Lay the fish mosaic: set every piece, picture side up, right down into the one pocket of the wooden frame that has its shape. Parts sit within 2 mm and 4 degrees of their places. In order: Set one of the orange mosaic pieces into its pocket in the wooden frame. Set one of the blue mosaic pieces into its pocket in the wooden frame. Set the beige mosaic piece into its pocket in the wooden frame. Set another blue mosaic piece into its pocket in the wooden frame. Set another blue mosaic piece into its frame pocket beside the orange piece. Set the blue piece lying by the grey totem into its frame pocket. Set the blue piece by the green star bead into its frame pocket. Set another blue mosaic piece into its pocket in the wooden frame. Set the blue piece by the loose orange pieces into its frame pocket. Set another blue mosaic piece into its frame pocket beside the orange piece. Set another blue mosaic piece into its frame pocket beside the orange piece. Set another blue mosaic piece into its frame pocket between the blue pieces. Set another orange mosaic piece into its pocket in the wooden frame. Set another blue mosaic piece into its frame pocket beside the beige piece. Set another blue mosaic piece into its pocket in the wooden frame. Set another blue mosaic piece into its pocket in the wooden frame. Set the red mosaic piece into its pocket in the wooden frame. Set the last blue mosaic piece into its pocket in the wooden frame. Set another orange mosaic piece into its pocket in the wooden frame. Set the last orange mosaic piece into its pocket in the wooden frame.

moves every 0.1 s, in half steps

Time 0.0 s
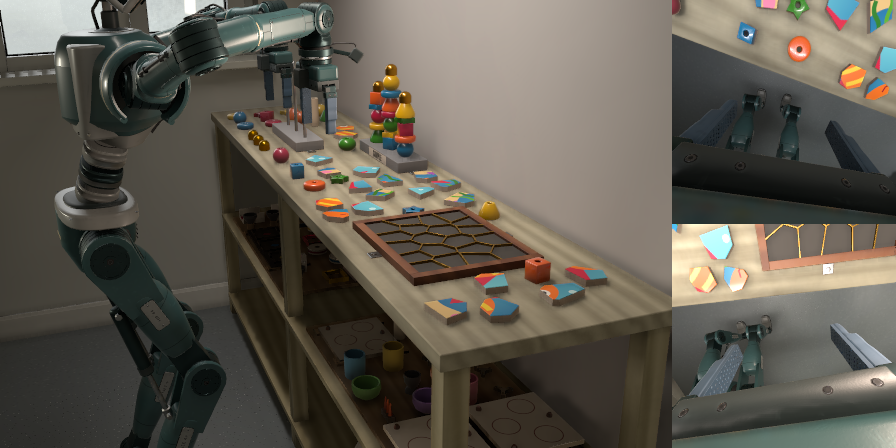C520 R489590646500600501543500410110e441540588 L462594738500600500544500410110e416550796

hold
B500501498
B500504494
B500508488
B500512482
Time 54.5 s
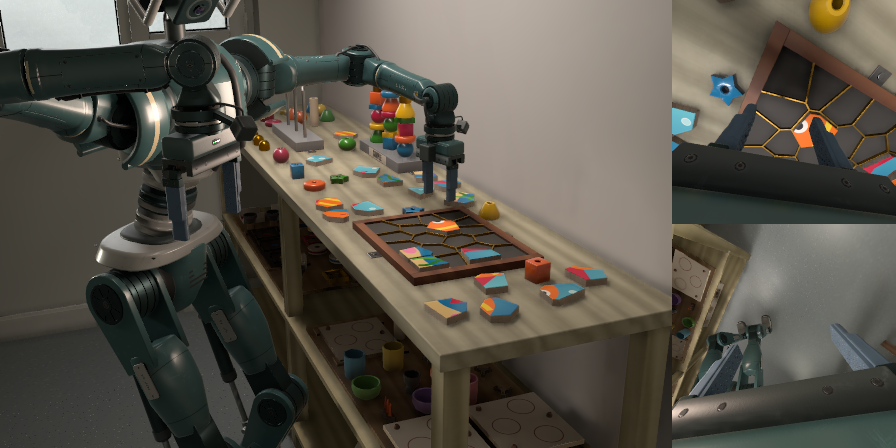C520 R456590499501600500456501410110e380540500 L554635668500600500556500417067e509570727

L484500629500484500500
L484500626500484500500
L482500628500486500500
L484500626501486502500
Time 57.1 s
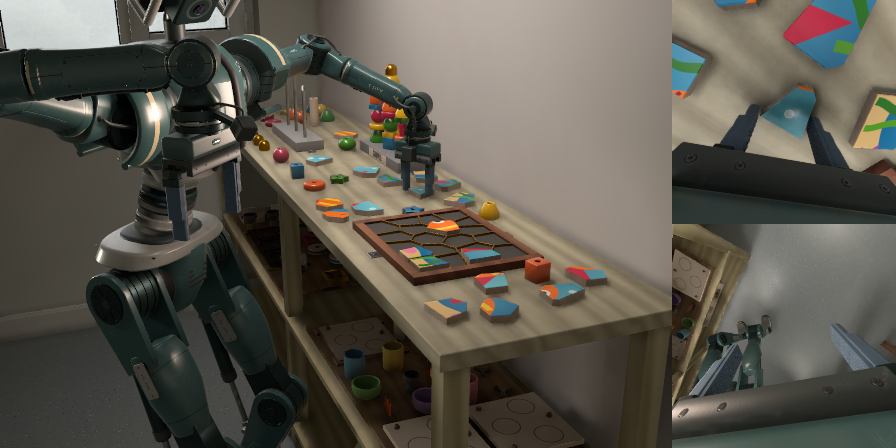C520 R456590499501600500456500410110e380540500 L548650722499600500573501431057e483565744

hold
hold
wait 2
L500484500500498500500
L500468500500492500500e485502507
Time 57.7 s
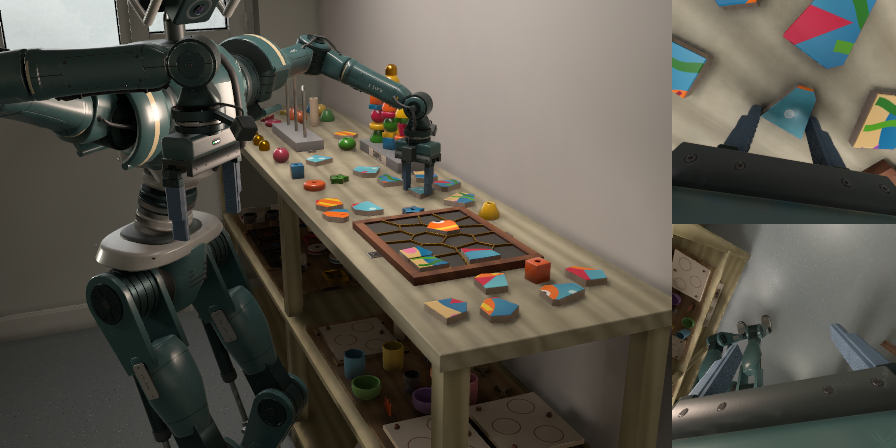C520 R456590499501600500456500410110e380540500 L548649722499600500573501432056e483565744

L503450495500468500500e485502507
L506440485500442500500e493502504
L515444461500420500500e510502497
L522458439500406500500
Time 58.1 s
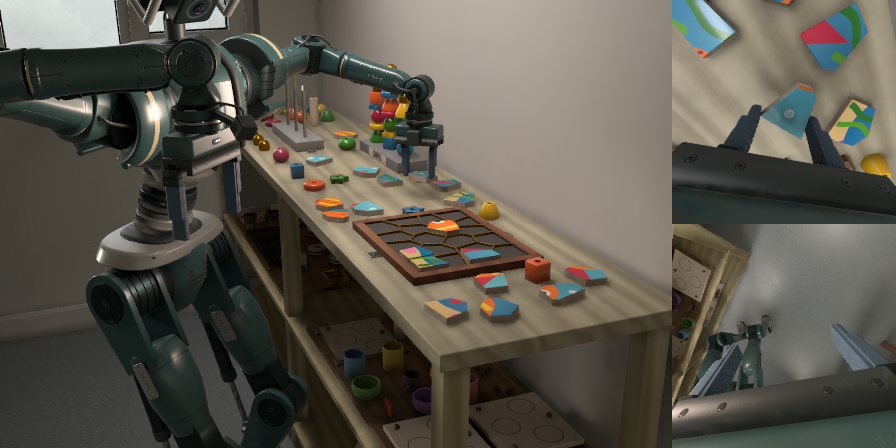C520 R455589499501600500456500410110e380540500 L549638718500600500593500463056e482565745

L529476423500402500500
L531490419500400500500
L532498418500398500500
L532500418500398500500
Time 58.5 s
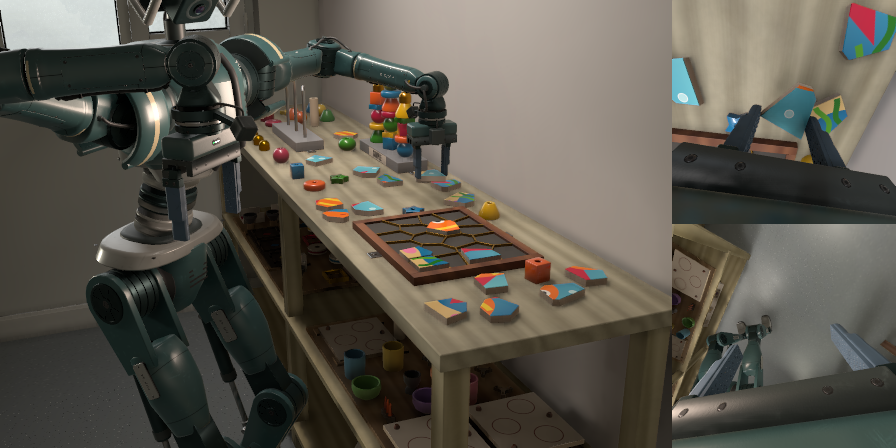C520 R456590499501600500456500410110e380540500 L555635702500600500595500533056e492567740

L533500415500398500500
L531500416500398500500
L531500416500398500500e561506454
L531500416500398500500e560500450
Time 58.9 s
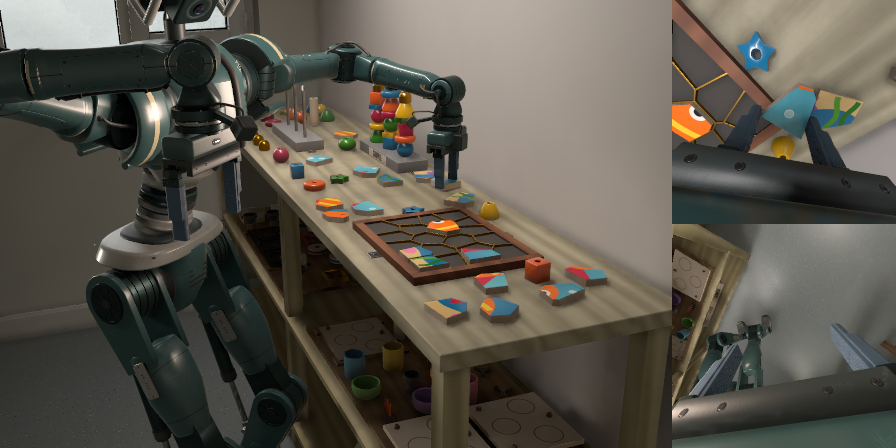C520 R456589499501600500456500410110e380540500 L562635684499600500549500587056e505569731

L531500416500398500500
L530502417500398500500
L529504423500404500500
L526510431500414500500
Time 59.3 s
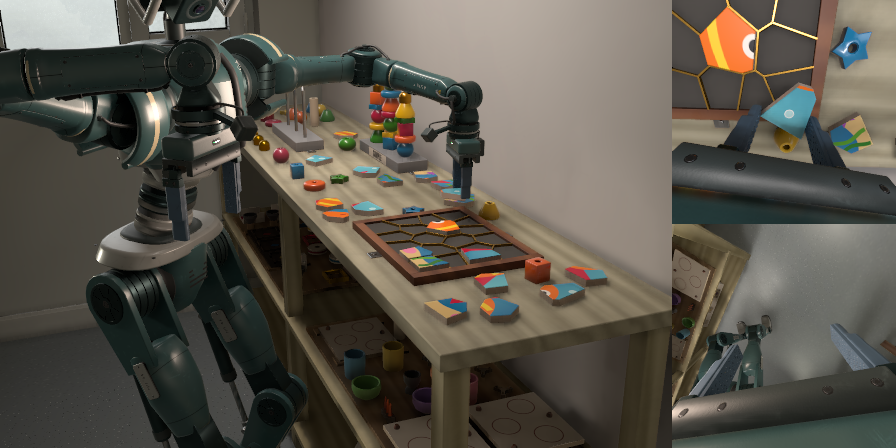C520 R456590499501600500456500410110e380540500 L568635667499600500479500598056e516570719

L520520446500428500500
L515526461500440500500
L509526479500458500500
L505522490500472500500
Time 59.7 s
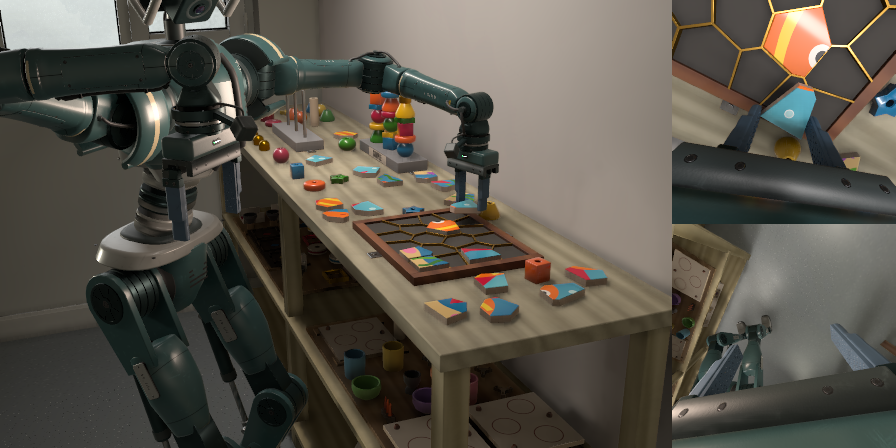C520 R456590499501600500456500410110e380540500 L571640658499600500440499580056e521573712

L500514497500486500500
L500506500
hold
hold
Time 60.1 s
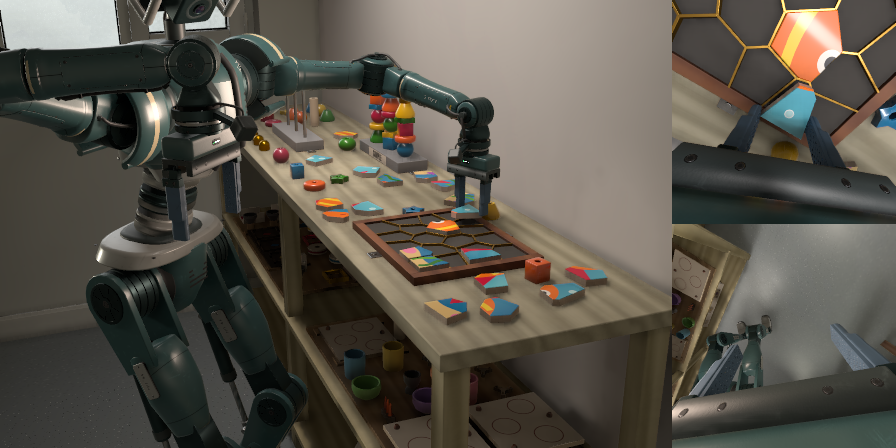C520 R456590499501600500456500410110e380540500 L572642658499600500435499576056e521574711

L500504500
L501512502
L501518502
L500522500
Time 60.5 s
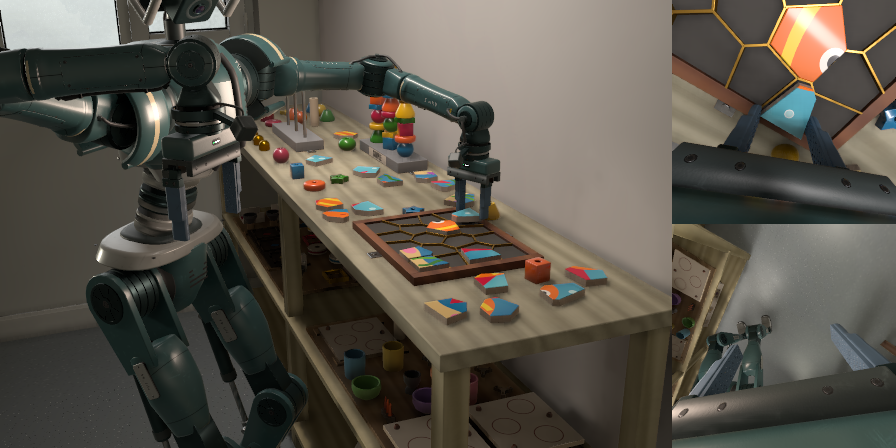C520 R456590499501600500456500410110e380540500 L572645658499600500435499576056e521574711

L497518500
L500512500
L500506500
hold
hold
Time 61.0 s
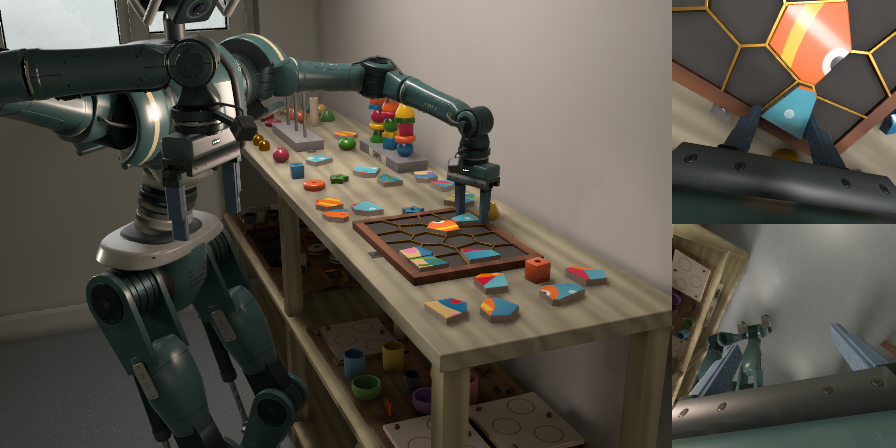C520 R455590499501600500456500410110e380540500 L572647658499600500435499576056e522575710

L500502500500500500510
L500502500500500500508
hold
hold
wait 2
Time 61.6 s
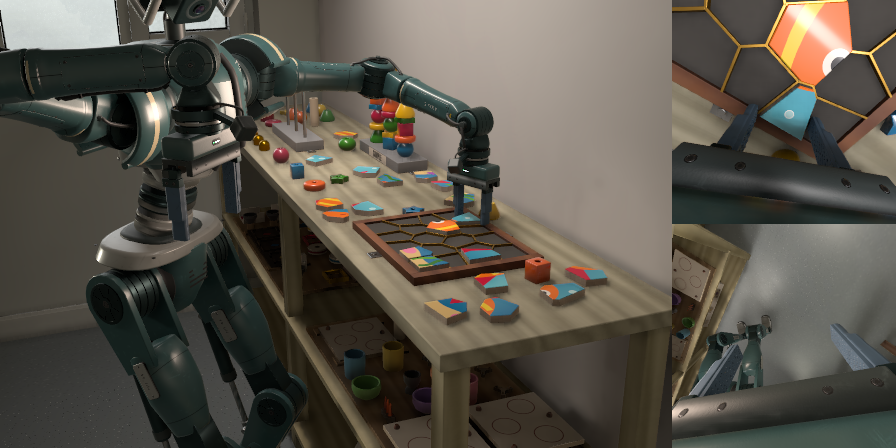C520 R456590499501600500456500410110e380540500 L572647658499600500435499576064e522575710

L498482501500496500522
L498462507500488500500
L494446534500472500500
L490446566500454500500
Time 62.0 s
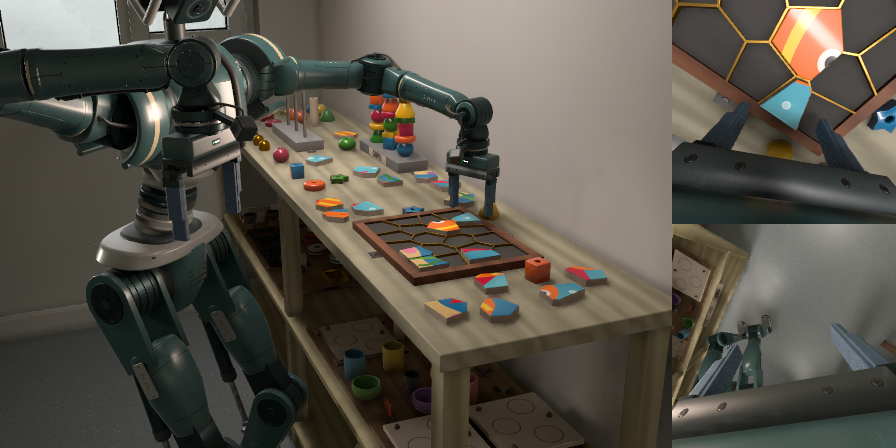C520 R456590499501600500456501410110e380540500 L571641661499600500428499570086e520573713

L484464602500438500500
L481486626498430501500
L479498636500428503500
L480498637501428502500
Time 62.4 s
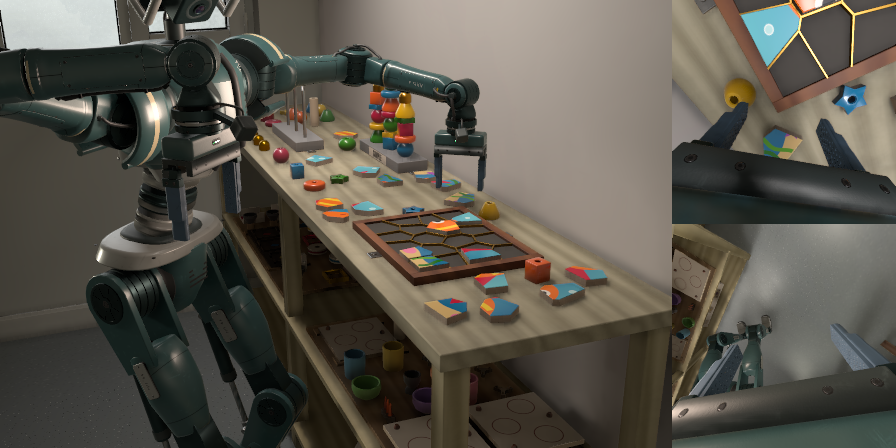C520 R456590499501600500456500410110e380540500 L568636685499600499404499529086e508570728

L480498637500428500500
L479500639500428500500
L479500639501428502500
L479500636501428502500
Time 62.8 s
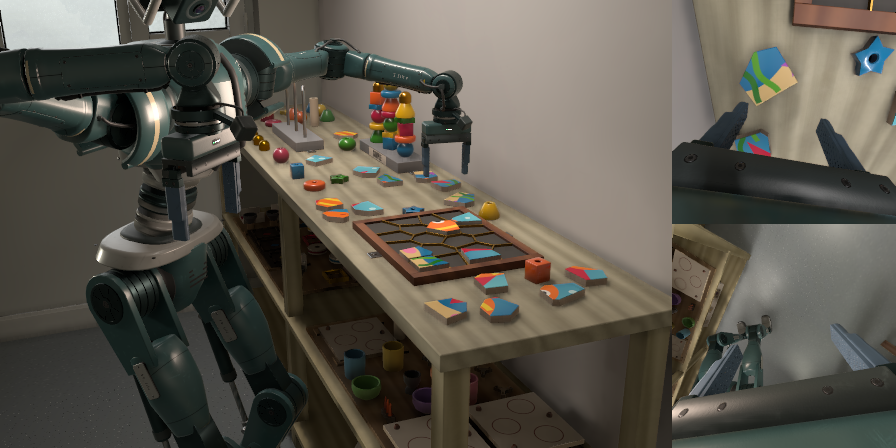C520 R455590499501600500456501410110e380540500 L563636714499600499403499476086e494567739

L480500635502428499500
L480500635502428499500
L481502632500430500500
Re500500500 L481508623500434500500e481504508
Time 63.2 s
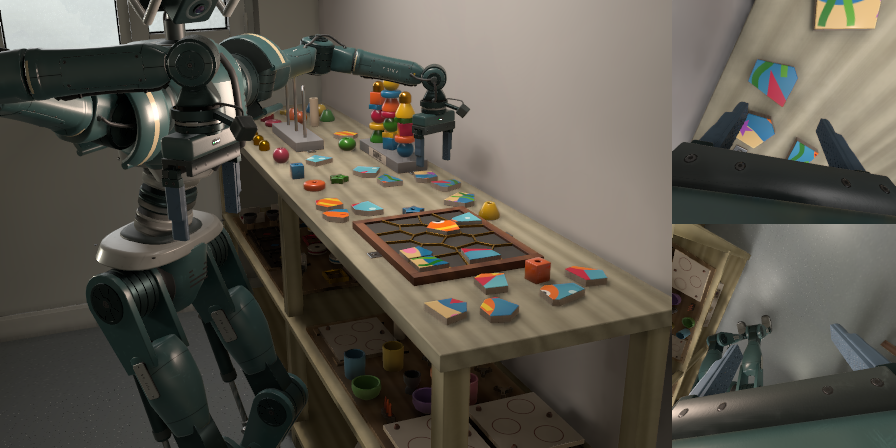C520 R455590499501600500456501410110e380540500 L559636742500600499428499431086e486565743

L483522598501444502500
L489534570501456502500
L494538539503470500500
L499534517502482499500
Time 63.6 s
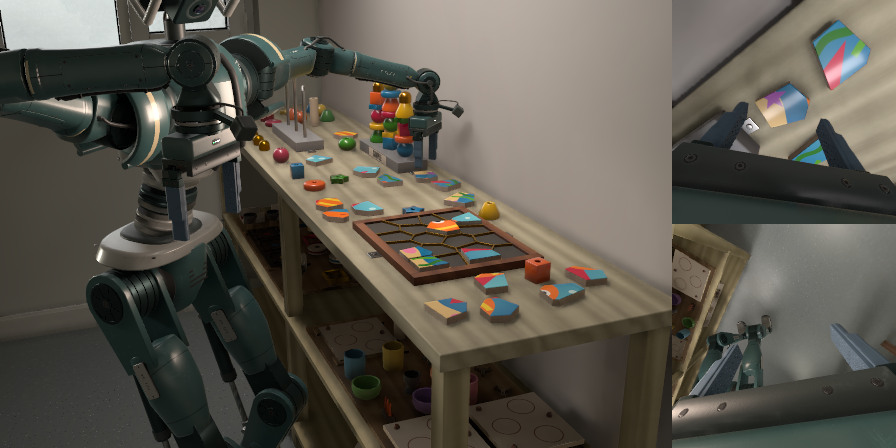C520 R456590499501600500456501410110e380540500 L556642758499600500454500411086e486566743

L501520504
L500506500500498500500
L500500500
hold
hold
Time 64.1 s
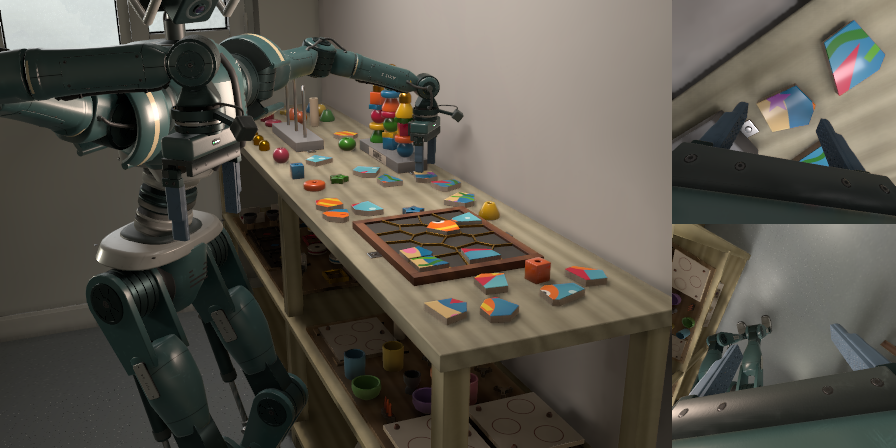C520 R456590499501600500456500410110e380540500 L556644758500600500458500409086e487567743

L500506500
L500512500
L500520500
L500524500
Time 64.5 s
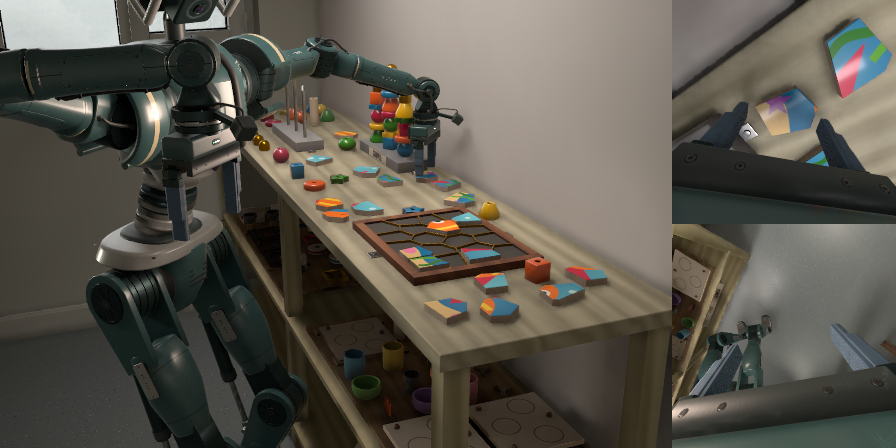C520 R456590499501600500456500410110e380540500 L556647758500600500458500409086e488567742

L500520500
L500514500
hold
hold
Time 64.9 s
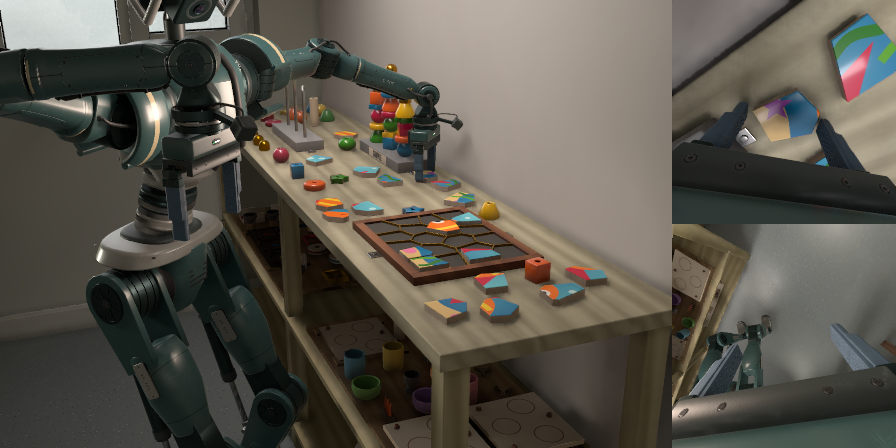C520 R456590499501600500456500410110e380540500 L556650758500600500458500409086e489567742

L502500499
hold
L500500500500500500486
hold
L500500500
hold
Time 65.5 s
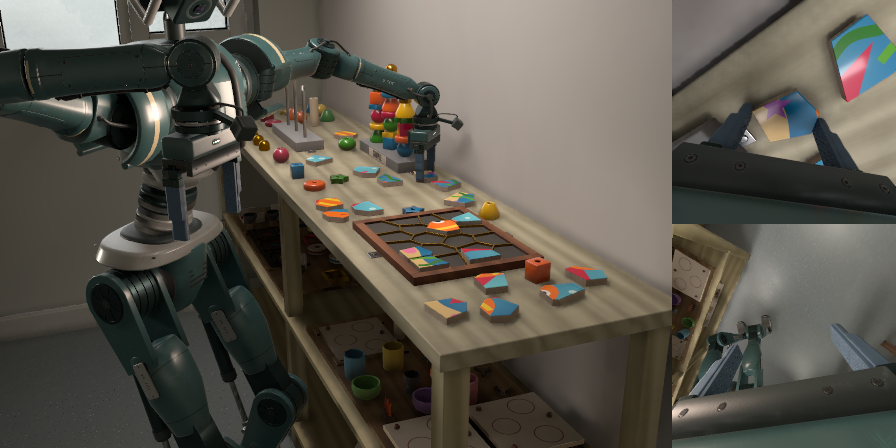C520 R456590499501600500456500410110e380540500 L556650758500600500458500409075e489567742

hold
hold
L500482500500504500500
L499460498500512500500
L495436491500538500500
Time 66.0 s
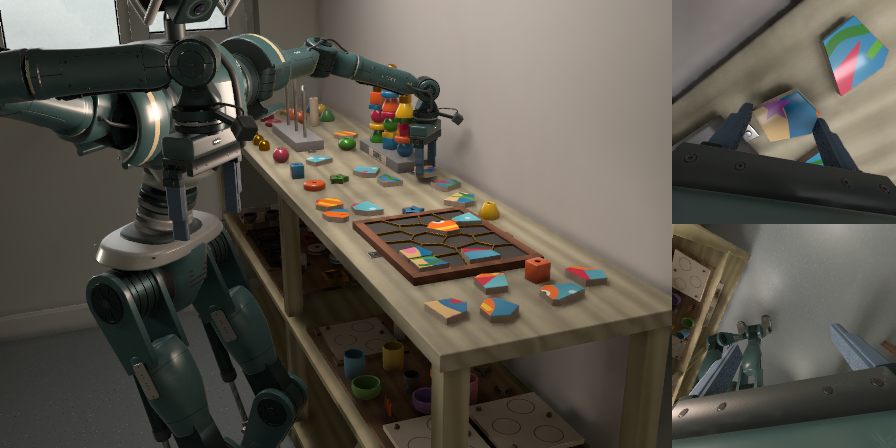C520 R456590499501600500456500410110e380540500 L556644758500600500452500412075e488567742

L492424475500568500500
L486434444500592500500
L480456415500604500500
L476480397500608500500e471500512
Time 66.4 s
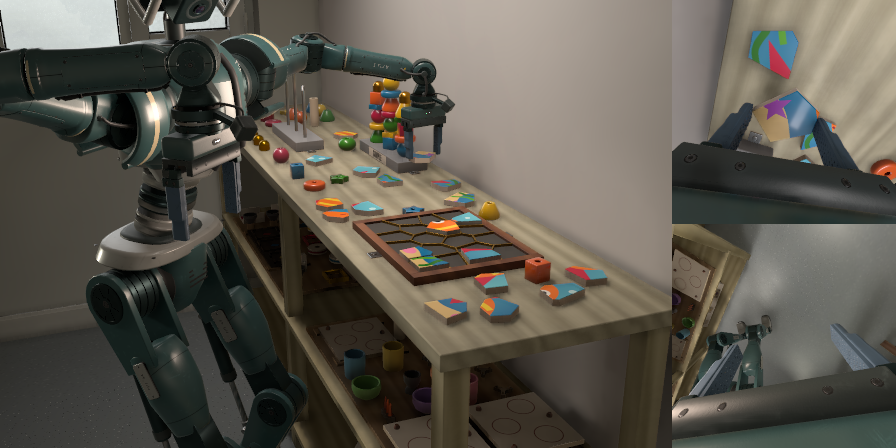C520 R456590499501600500456500410110e380540500 L553633745500600500408500462075e480564745

L473492391498610501500
L474498389498610501500
L472500390498610501500
L472502390499610498500
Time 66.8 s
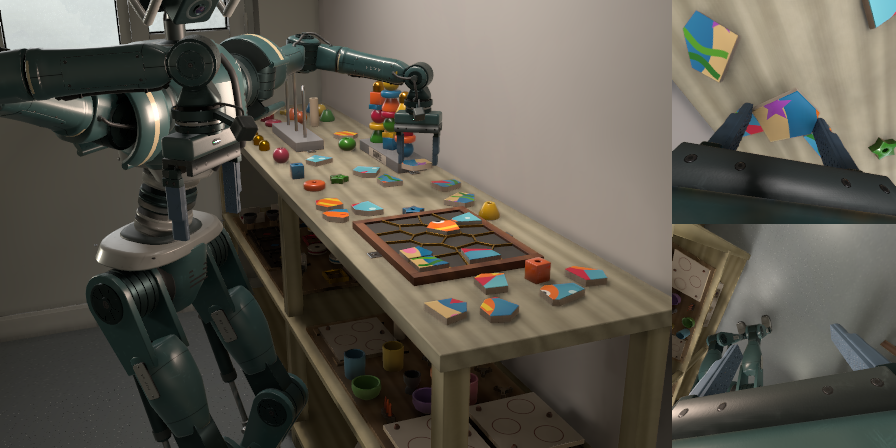C520 R456590499501600500456500410110e380540500 L547632722499600500408499539075e478564746

L473500391499610498500
L475500390498610501500
L475500390498608501500
L474502389500608500500
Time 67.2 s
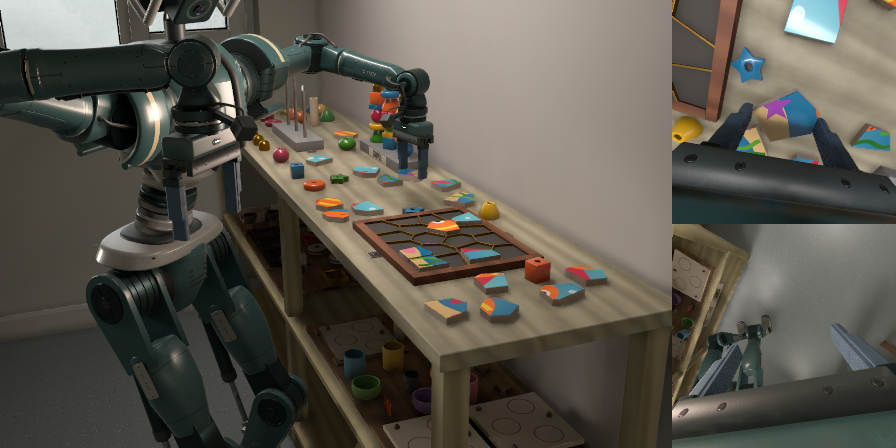C520 R456590499501600500456500410110e380540500 L542632699500600500463500593075e483565744

L472500390500608500500
L474500389500610500500
L475500390500610500500
L475500390500610500500e569514460
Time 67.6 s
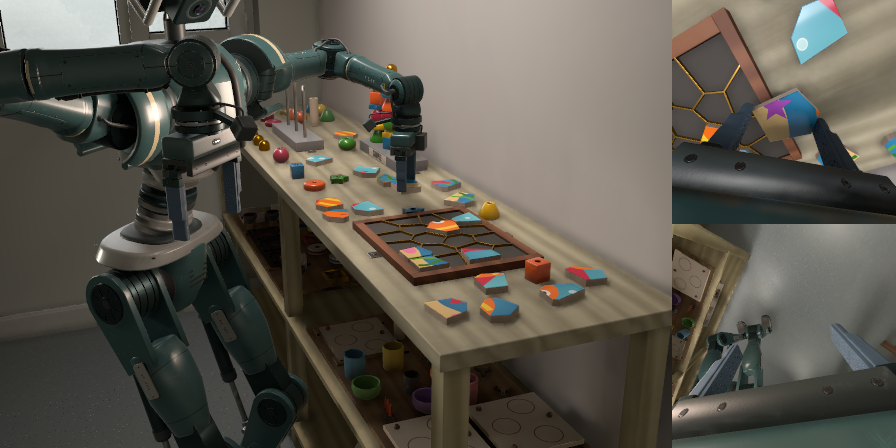C520 R456590499501600500456500410110e380540500 L537633676500600501541499591075e494567739

L472500390500610500500e574510451
L473498391498608501500e574508442
L473500391500608500500
L475504396500604500500
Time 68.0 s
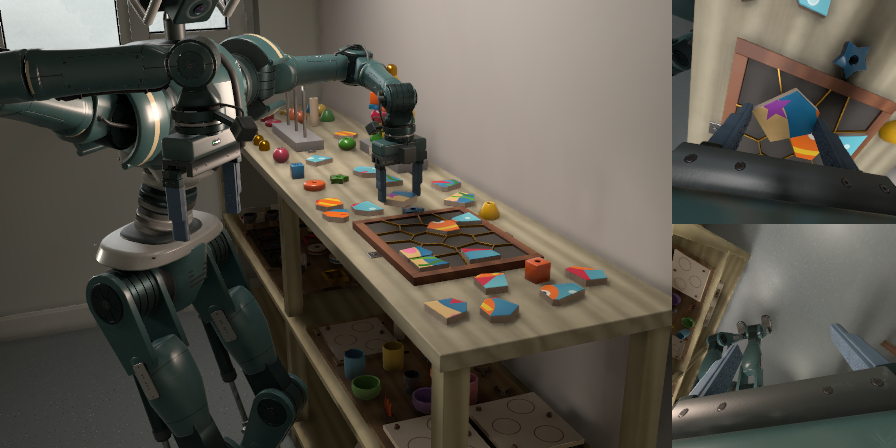C520 R456590499501600500456500410110e380540500 L531633653500600501594499535075e510570726

L475510403500600500500
L482522423498584501500
L487534448498568501500
L494538471500546500500
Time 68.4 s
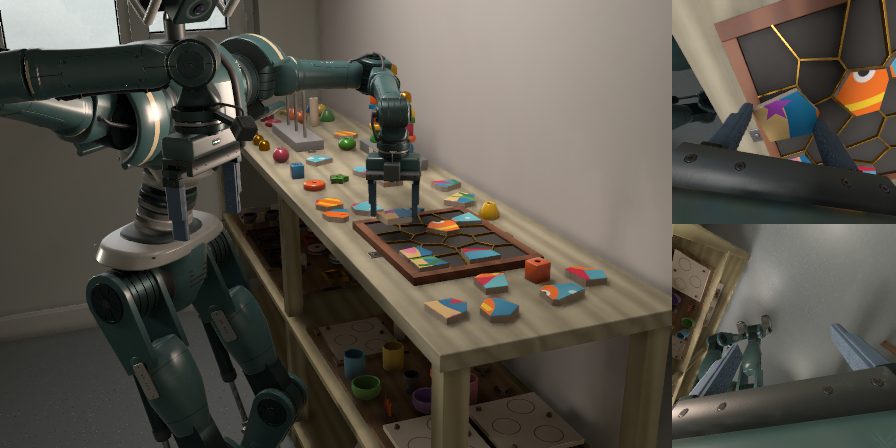C520 R456590499501600500456500410110e380540500 L527638639500600501598500479075e520574713

L497532487499530498500
L499518496
L500506500500504500500
hold
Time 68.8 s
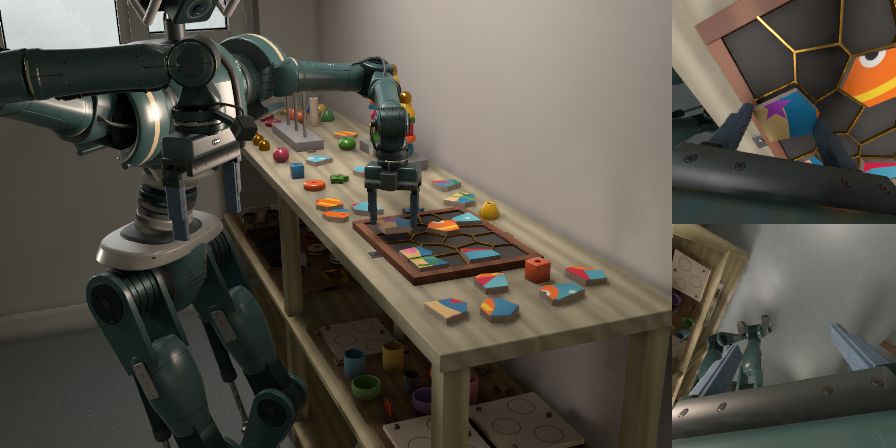C520 R456590499501600500456500410110e380540500 L527642638500600501595500470075e521575711

hold
L501504502
L501512502
L498518501e500502500
